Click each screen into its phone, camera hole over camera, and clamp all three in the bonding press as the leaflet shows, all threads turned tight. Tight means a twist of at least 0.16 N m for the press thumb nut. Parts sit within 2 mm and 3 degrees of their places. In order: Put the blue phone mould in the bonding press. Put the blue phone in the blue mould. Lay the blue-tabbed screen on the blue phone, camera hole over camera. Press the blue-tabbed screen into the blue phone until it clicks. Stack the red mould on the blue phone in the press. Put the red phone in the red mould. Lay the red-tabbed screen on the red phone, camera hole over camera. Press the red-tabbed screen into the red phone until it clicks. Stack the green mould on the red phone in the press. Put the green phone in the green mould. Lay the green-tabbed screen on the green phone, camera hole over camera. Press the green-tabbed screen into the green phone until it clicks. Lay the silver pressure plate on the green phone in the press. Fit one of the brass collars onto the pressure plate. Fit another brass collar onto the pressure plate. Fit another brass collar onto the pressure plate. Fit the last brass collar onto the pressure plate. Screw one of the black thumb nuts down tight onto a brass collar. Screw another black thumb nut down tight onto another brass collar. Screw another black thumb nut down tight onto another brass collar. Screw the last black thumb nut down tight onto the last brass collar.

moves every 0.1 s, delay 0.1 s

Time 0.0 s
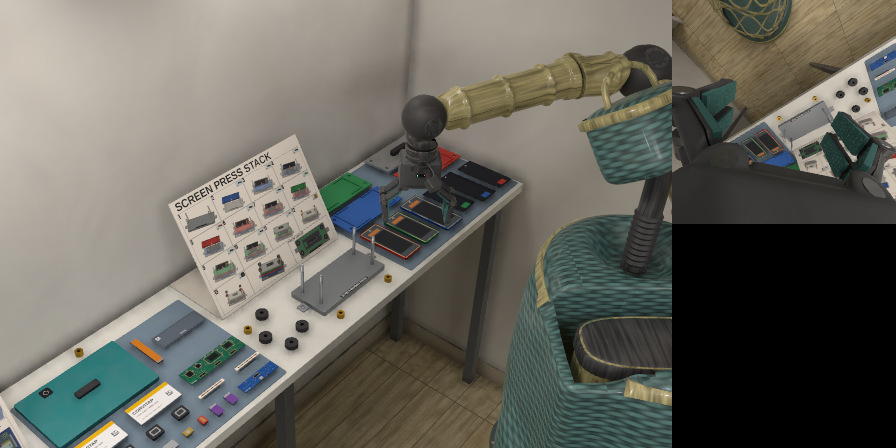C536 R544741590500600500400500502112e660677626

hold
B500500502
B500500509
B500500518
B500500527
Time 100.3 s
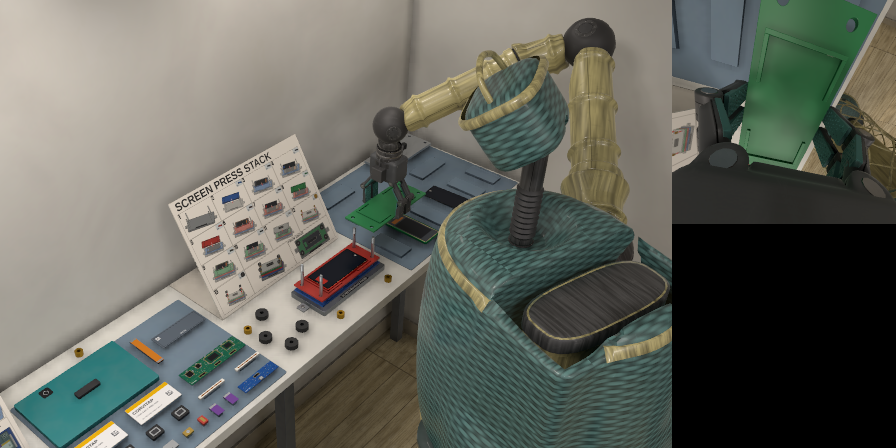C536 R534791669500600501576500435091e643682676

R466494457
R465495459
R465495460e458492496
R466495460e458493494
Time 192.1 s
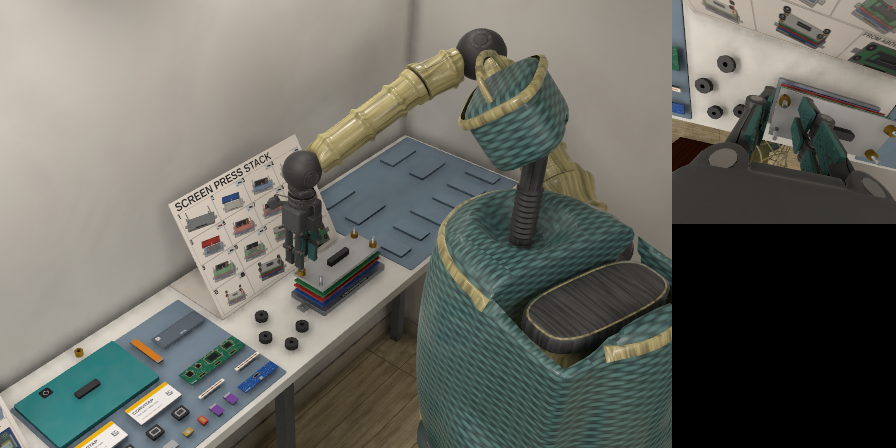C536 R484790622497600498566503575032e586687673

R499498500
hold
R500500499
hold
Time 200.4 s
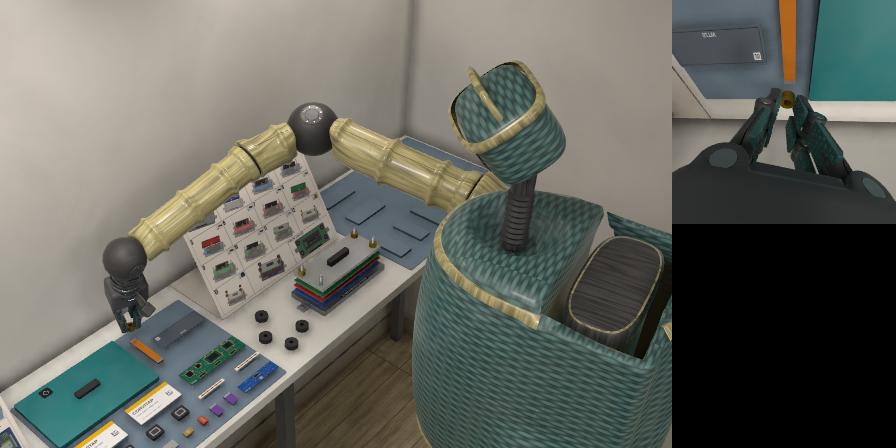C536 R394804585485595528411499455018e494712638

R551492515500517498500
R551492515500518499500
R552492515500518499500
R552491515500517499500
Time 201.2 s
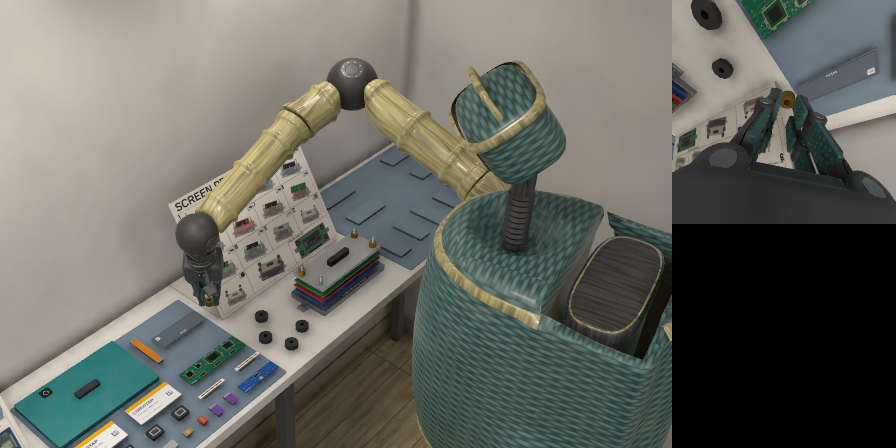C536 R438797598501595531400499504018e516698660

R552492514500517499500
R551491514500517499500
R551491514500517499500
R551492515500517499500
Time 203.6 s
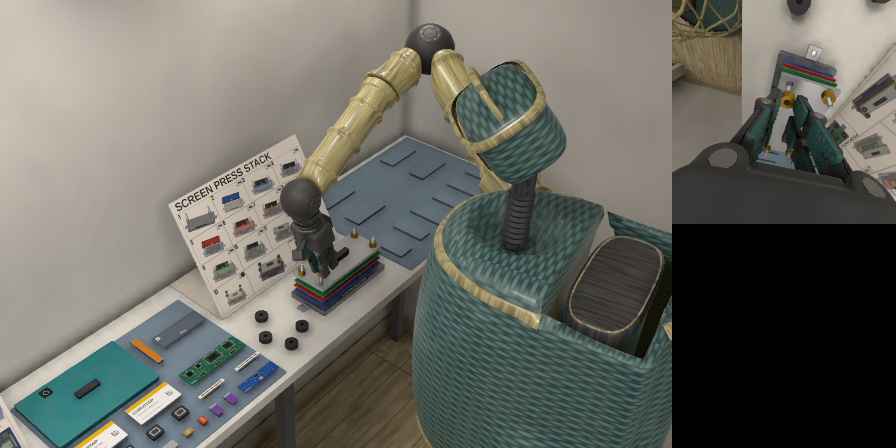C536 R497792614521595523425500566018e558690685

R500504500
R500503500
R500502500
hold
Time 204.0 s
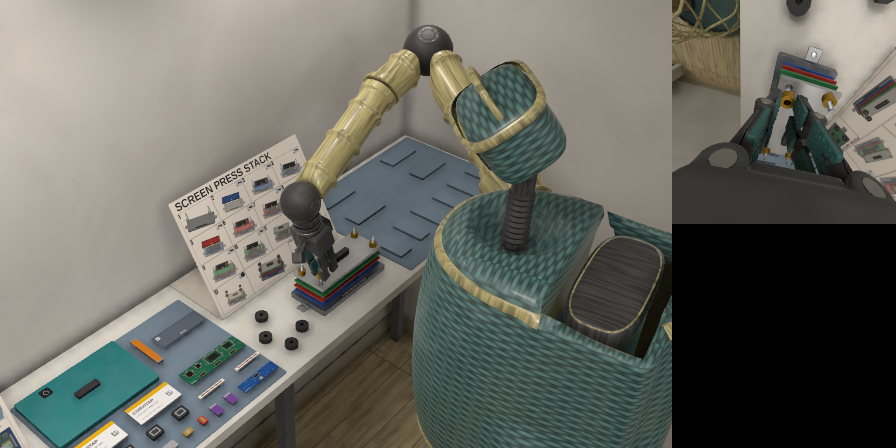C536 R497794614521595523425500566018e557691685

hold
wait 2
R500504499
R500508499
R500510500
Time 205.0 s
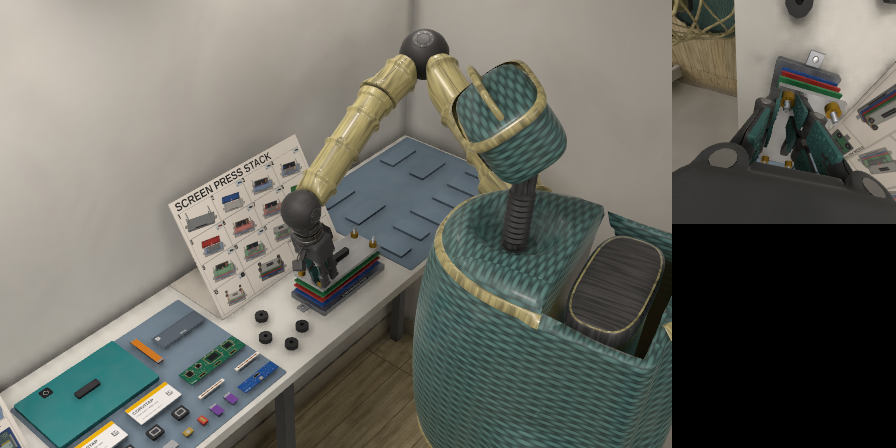C536 R497799614521595523425500566018e555694685

R500500499500500500512
hold
R500500500
hold
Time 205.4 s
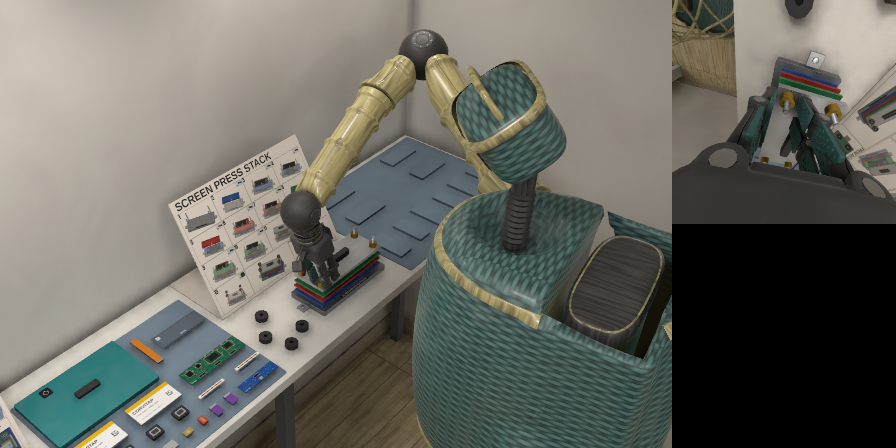C536 R497800614521595523425500566030e555694685

hold
hold
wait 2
R500493500
R499485499500499500500
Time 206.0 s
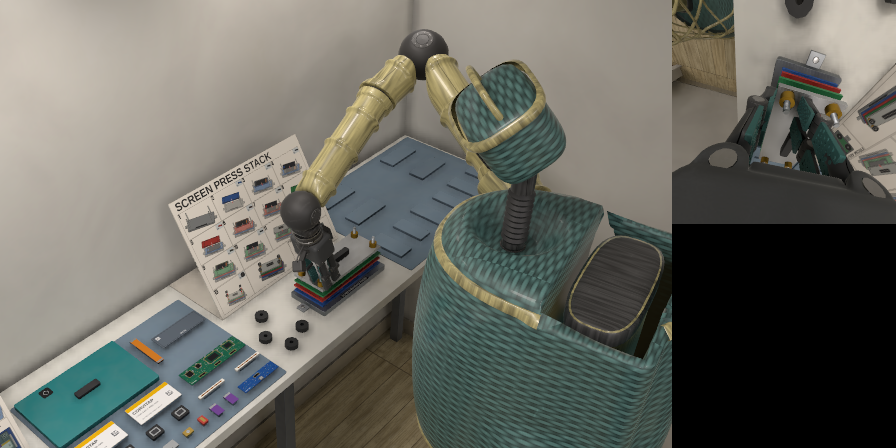C536 R497800614521595523425500566030e555694685

R498478496499495501500
R496476492498491501514e506491498
R493482487497484501500e499496497
R489492481496476501500e492501497
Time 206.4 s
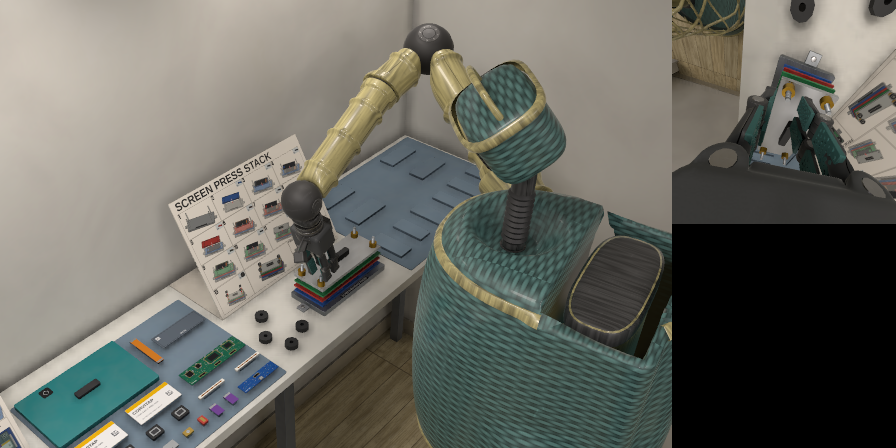C536 R496791613518596523420500560031e558690685

R486504475494468501500
R484512470492462502500
R482515465491457501500
R482517463490453500500
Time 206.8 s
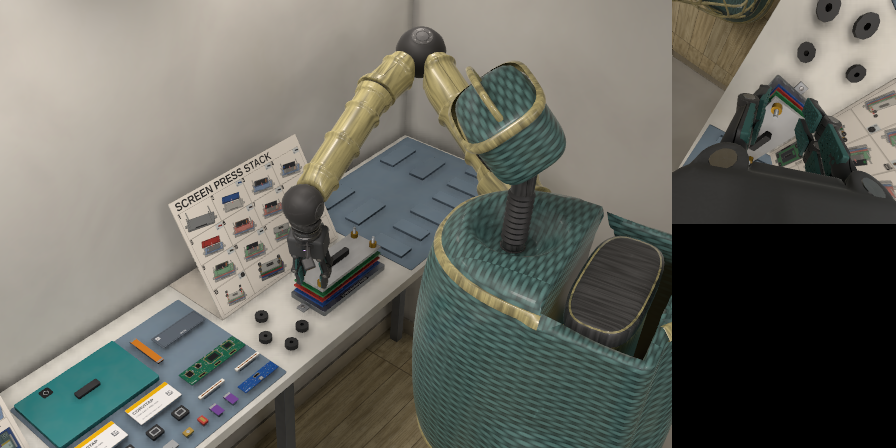C536 R491792602506598520402502519044e552692683

R481518462490453499500e476525497
R482518465490456497500e475527496
R485519470492462497500e477525495
R488521476494470498500
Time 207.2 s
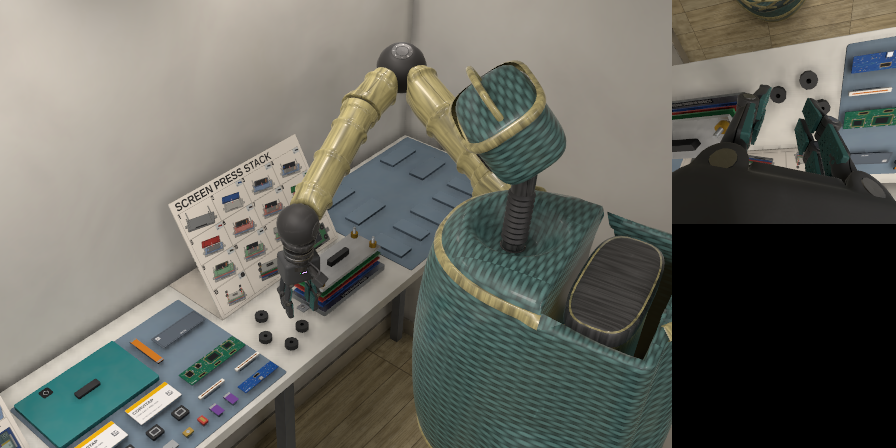C536 R483799587499600508412503452044e541701681

R493524483495479499500
R496524490497488499500
R498519496498494500500
R499511499499498500500
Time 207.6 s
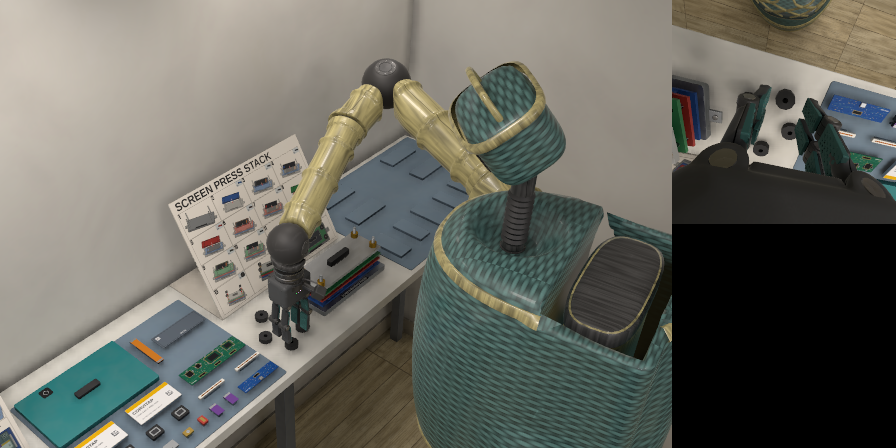C536 R479809579500600501433501426044e533710678

hold
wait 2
R500500499
hold
hold
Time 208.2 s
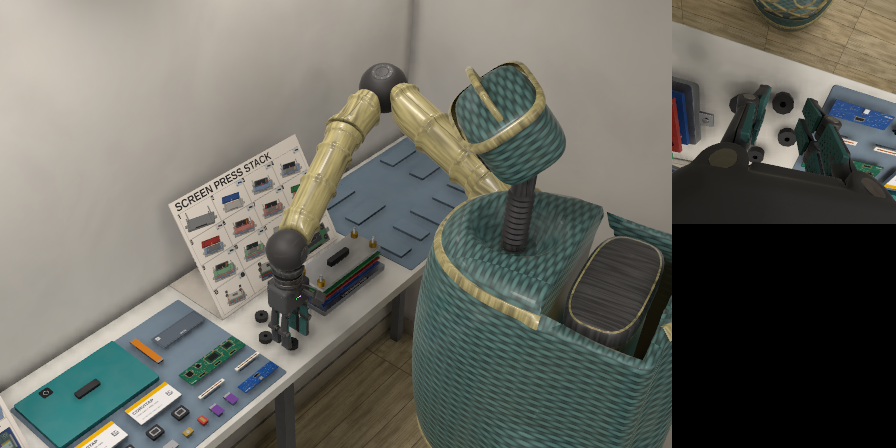C536 R479811579500600500435500424044e532712678

hold
R501505500
R501511500
R501513500
R501513500
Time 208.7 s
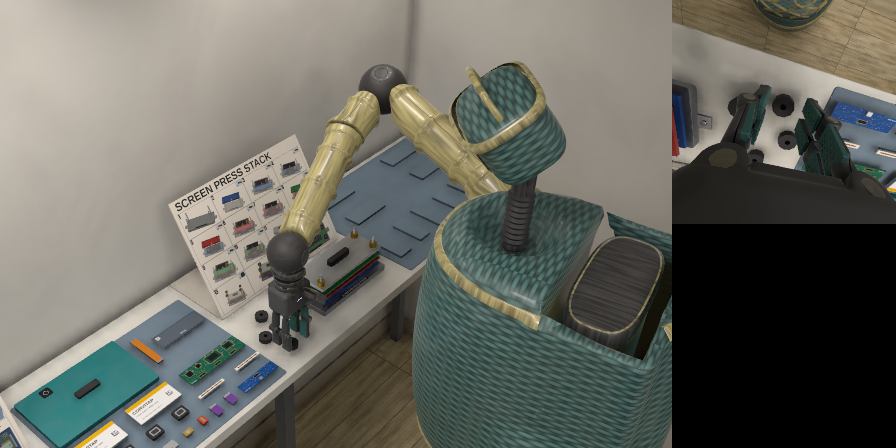C536 R479814579500600500435500424044e532713678

R501510500
R500506500
R499503500
hold
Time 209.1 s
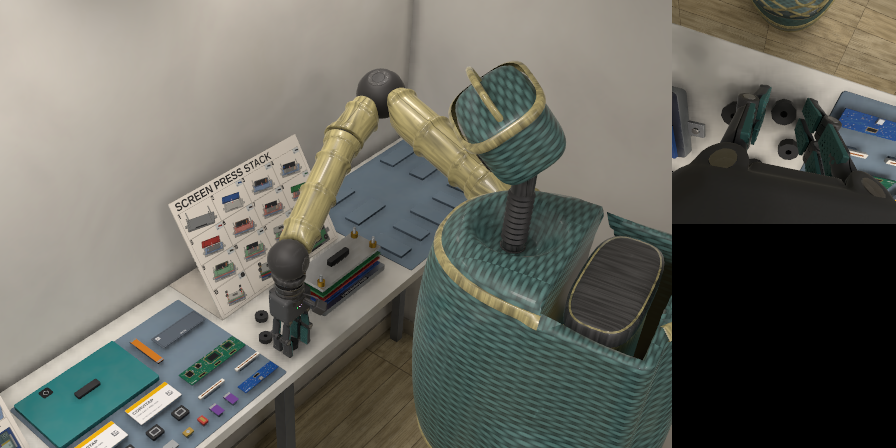C536 R479818579500600500435500424044e531716678

hold
R501500499500500500474
hold
hold
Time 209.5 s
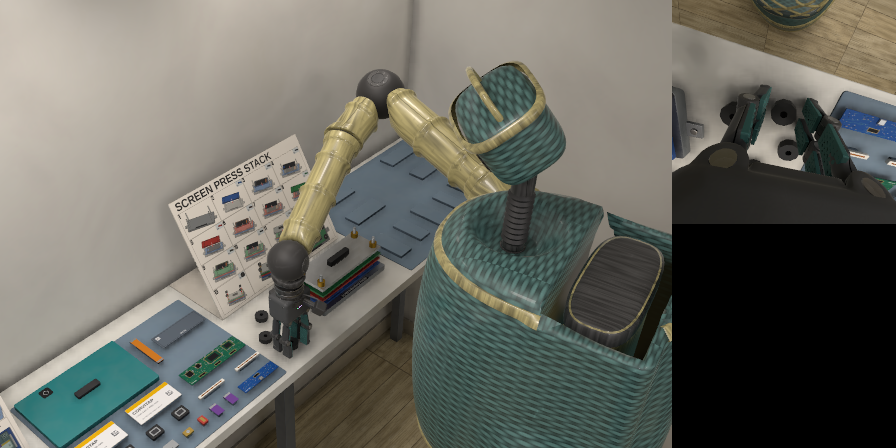C536 R479818579500600500435500424030e531716678

hold
hold
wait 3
R500493500
R500485500e504493501
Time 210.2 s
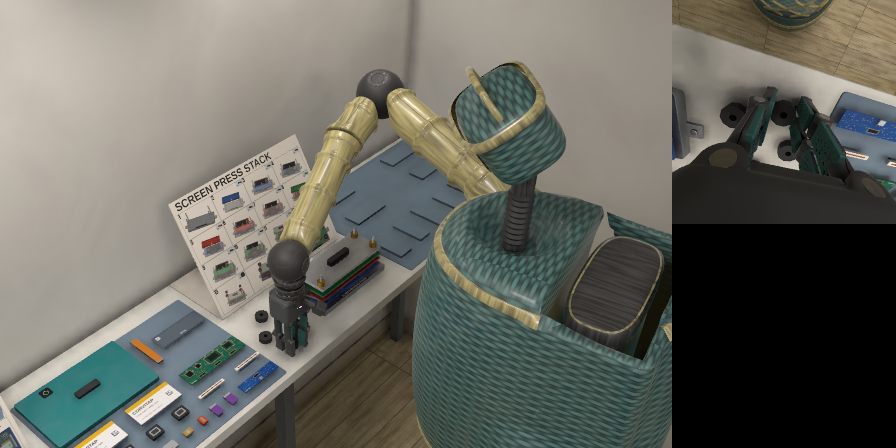C536 R479818579500600500435500424028e531716678

R501474503500497500500e510488504
R502467507500493500500e515482505
R506465516500485500500e526481512
R510468525500477500500e534484515
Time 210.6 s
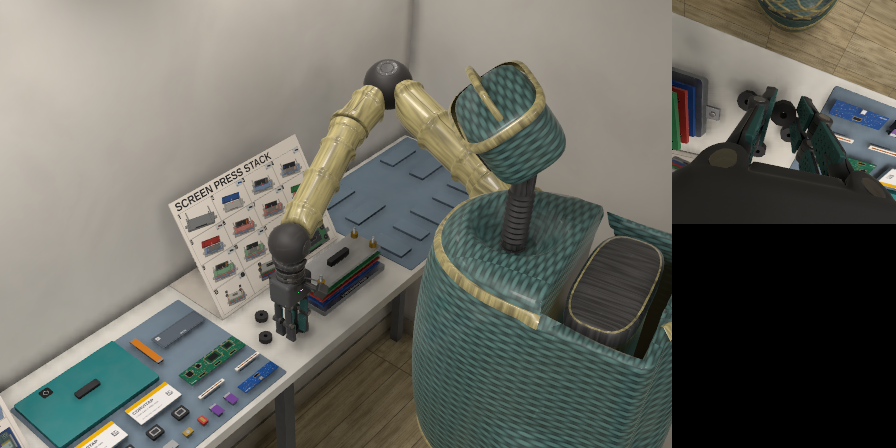C536 R481805582500600500444500417028e538708681

R513471533500469499500e543491522
R515474539500463499500
R515477540500462499500
R514478538501464500500
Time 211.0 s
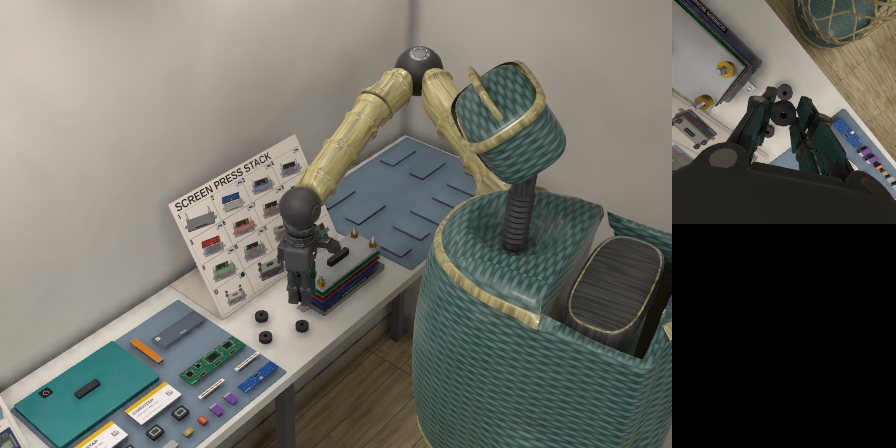C536 R486794596500600499485499401028e553706688

R512482531501469500500
R510489525500476499500
R507500518500483499500
R504509512501489500500
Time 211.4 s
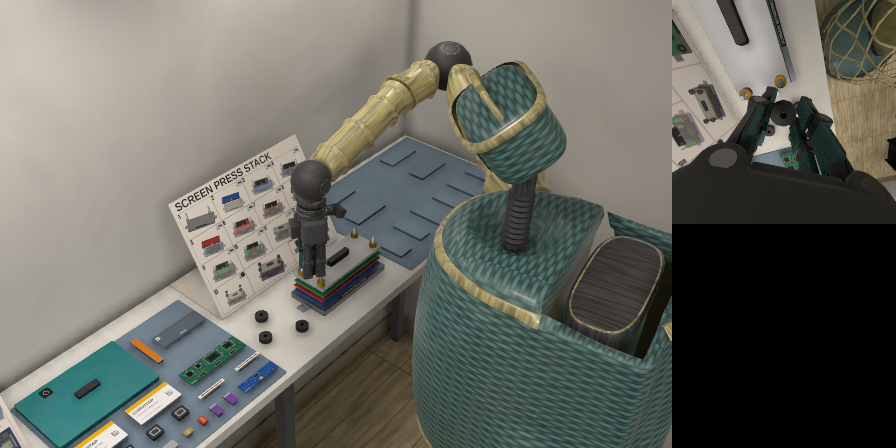C536 R491788609500600499527499404028e571705695

R502510505501494500500
R500507501
hold
hold
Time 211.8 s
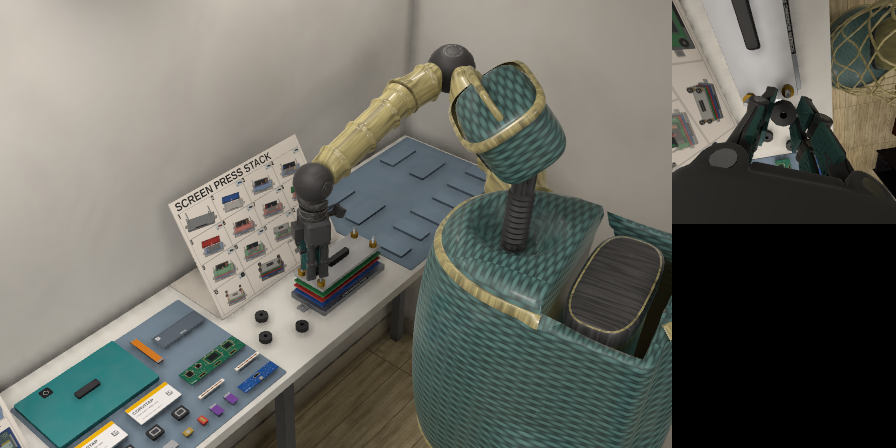C536 R492791611500600500535500406028e574708696

R500500499
hold
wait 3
R503501501
R507501502
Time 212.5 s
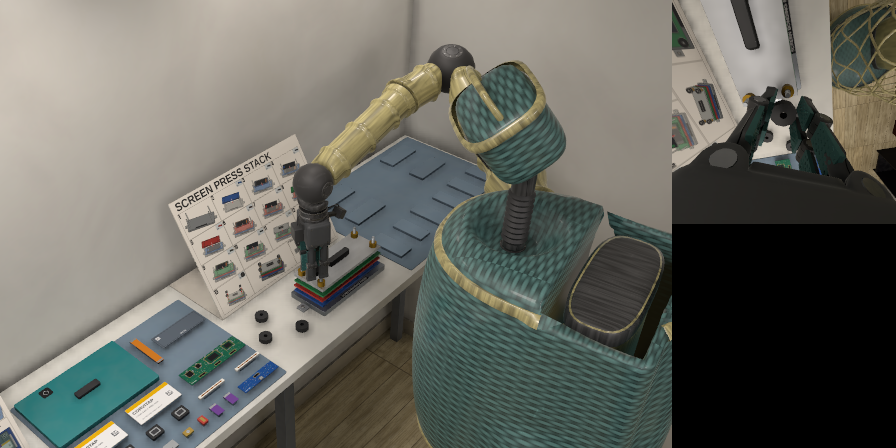C536 R492792611500600500535500406028e573708696

R509502503e510506504
R508502503
R506502502
R503502500
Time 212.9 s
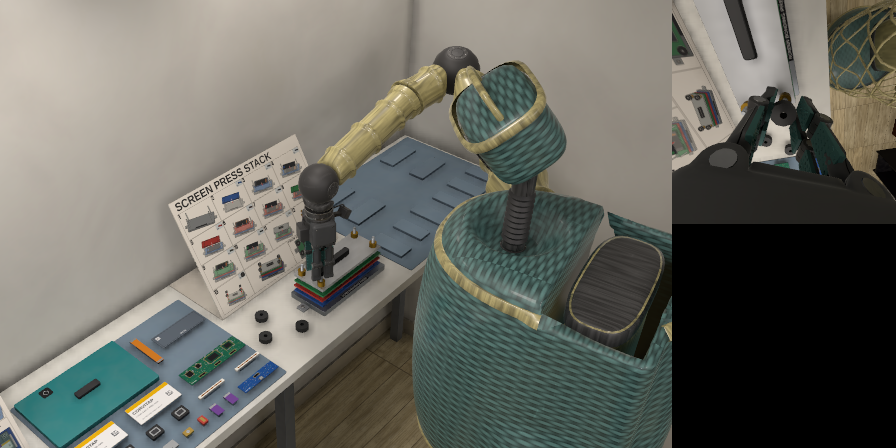C536 R495792612500600500535500406028e577710697

R501503499
R500504500
R500504500
R500504500
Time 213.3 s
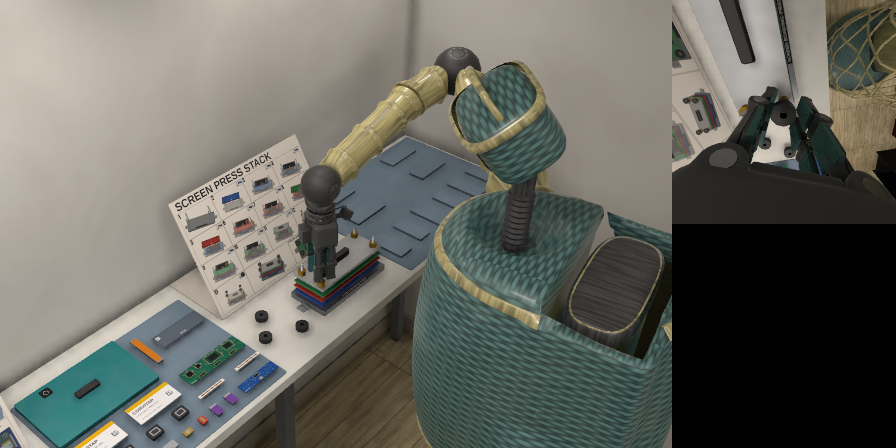C536 R496794612500600500535500406028e577710697

hold
hold
hold
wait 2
R500502499
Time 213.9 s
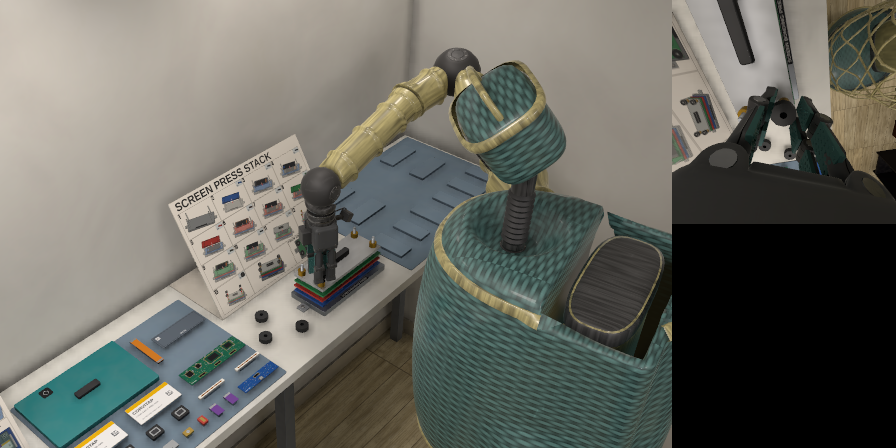C536 R496795613500600500535500406028e577711697

R500505499
R500505500
R499503500
hold
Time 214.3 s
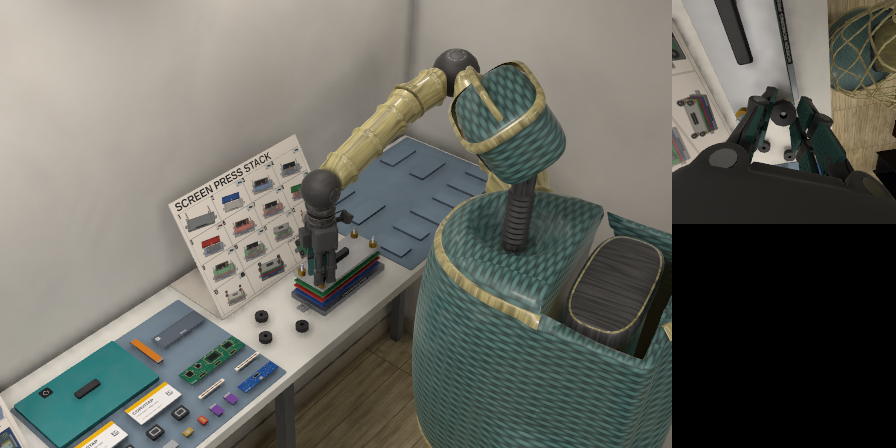C536 R496796612500600500535500406028e577711697

R499502500500502500500
R500502500500512500500
R500502500500525500500
R499502500501537500500e498501500
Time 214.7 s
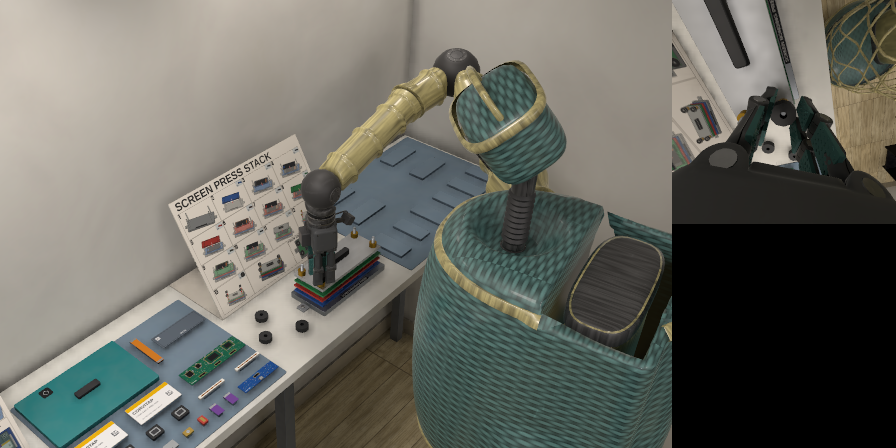C536 R496796612500600500517500401028e577711697

R499502500501546500500
R499502500500550500500
R499502500501551500500
R499502500501551500500e498497499
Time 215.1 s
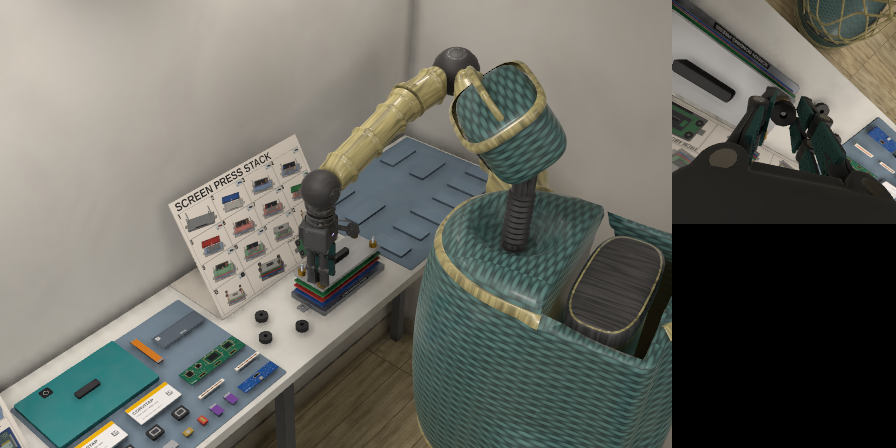C536 R496796612500600500448500414028e576709697

R499502500501552500500
R499502500501551500500
R499502500501551500500e499498500
R499502500501551500500
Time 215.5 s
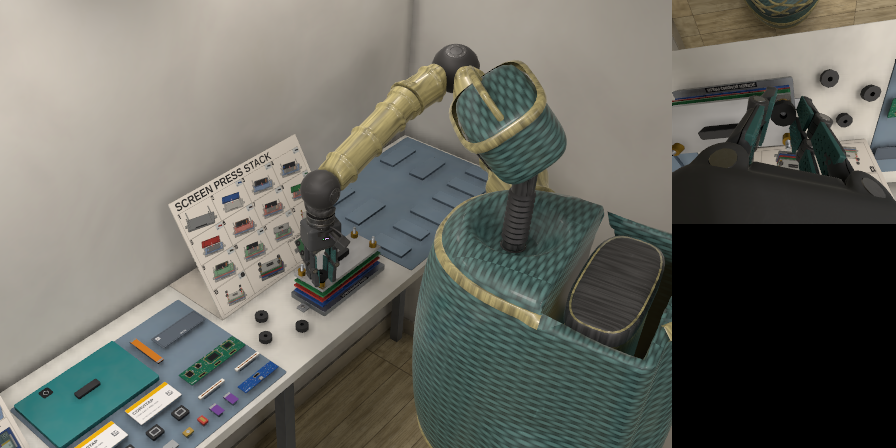C536 R496796612500600500403500474028e576708696

R500502500500551500500
R500501500500551500500
R500501500501551500500e498497499
R500501500501551500500
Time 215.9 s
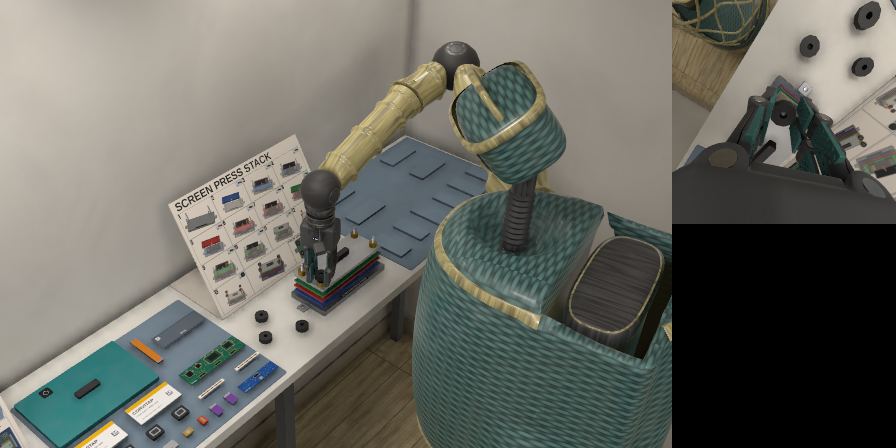C536 R495796612500600500412500548028e576706696

R500501500500551500500
R500501500500551500500e500497499
R500501500500551500500
R500501500500550500500
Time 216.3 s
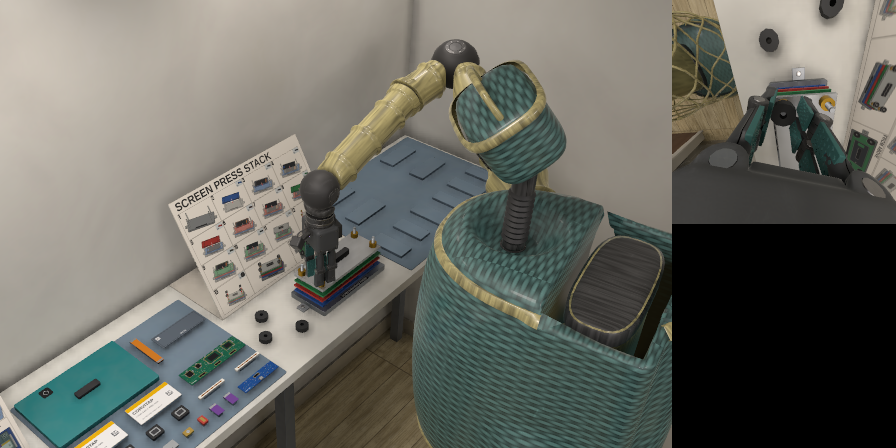C536 R495796612500600500461500592028e576705696

R500501500501550500500e499497499
R500501500501550500500
R500501500500551500500
R500501500501551500500e499495499
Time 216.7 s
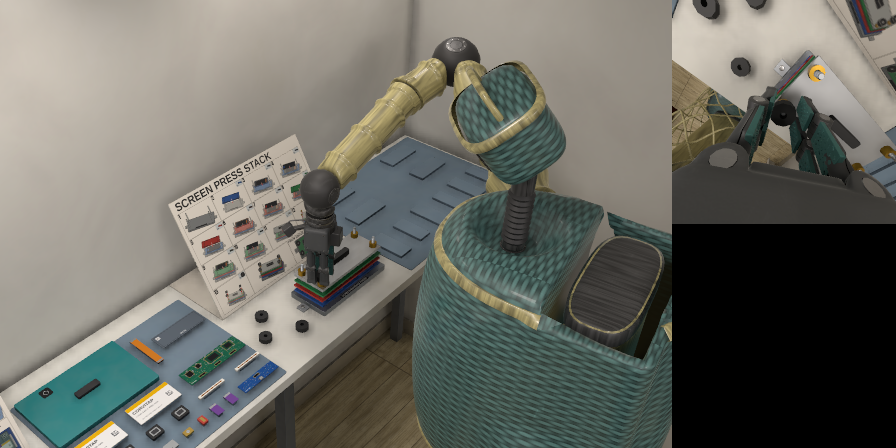C536 R495796613500600500535500594028e576703695

R500501500501550500500
R500501500501550500500
R500501500501551500500e498495498
R500501500501550500500
